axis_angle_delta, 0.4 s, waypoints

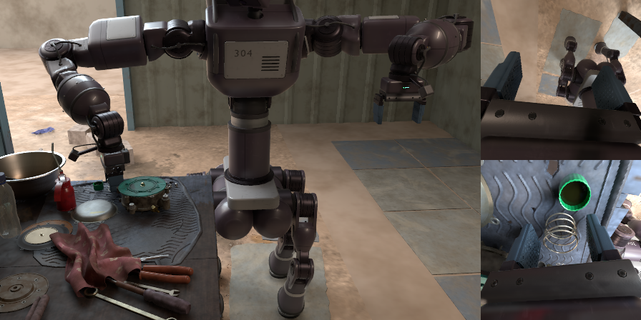R 443 -432 776, -1 0 -100, -94 -34 1, 62. L 553 337 986, 0 0 -100, 0 -100 0, 94. Camera 1677 -164 1341, -92 7 -38, 8 100 0

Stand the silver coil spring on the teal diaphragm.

right position: -0.1 0.0 0.0; rotation: 0.00 -0.13 0.99 0.1; gripper: 3.4
left position: 0.0 0.0 0.0
